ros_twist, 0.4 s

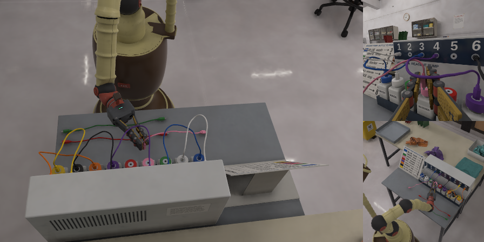R 650 172 894, 76 65 1, 65 -76 2, 14. Base. Camera 1243 291 1904, -57 1 -82, -10 99 8

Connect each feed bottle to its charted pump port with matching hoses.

twist: {linear: {x: 0.092, y: 0.047, z: -0.002}, angular: {x: 0.01, y: -0.01, z: -0.02}}
gripper: {position: 0.000}
cmd_vel: {linear: {x: 0.000, y: 0.000}, angular: {z: 0.000}}
